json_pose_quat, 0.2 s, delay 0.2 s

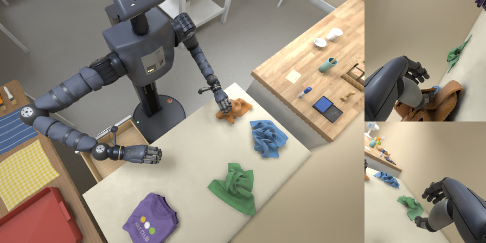R 473 -262 1051, 41 50 -76, 50 58 65, 44, tips 15 17 124, 21 76 125, 4 76 125, -13 77 121, -28 79 109. L 482 234 870, 85 -4 -53, -43 52 -74, 31, tips 15 -24 124, 21 -70 125, 4 -69 125, -13 -70 122, -28 -72 110. Base. Camera 674 -283 1839, -29 25 -92, 63 78 2
{"right": {"position": [0.473, -0.262, 1.051], "rotation": [0.114, 0.324, 0.882, 0.324], "gripper": 0.044, "thumb": [0.015, 0.017, 0.124], "index": [0.021, 0.076, 0.125], "middle": [0.004, 0.076, 0.125], "ring": [-0.013, 0.077, 0.121], "little": [-0.028, 0.079, 0.109]}, "left": {"position": [0.482, 0.234, 0.870], "rotation": [0.413, -0.420, 0.767, -0.254], "gripper": 0.031, "thumb": [0.015, -0.024, 0.124], "index": [0.021, -0.070, 0.125], "middle": [0.004, -0.069, 0.125], "ring": [-0.013, -0.070, 0.122], "little": [-0.028, -0.072, 0.110]}, "base": [0.000, 0.000, 0.000]}

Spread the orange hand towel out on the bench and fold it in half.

{"right": {"middle": [0.004, 0.075, 0.125]}, "left": {"position": [0.491, 0.234, 0.873], "gripper": 0.030, "little": [-0.028, -0.071, 0.110]}}
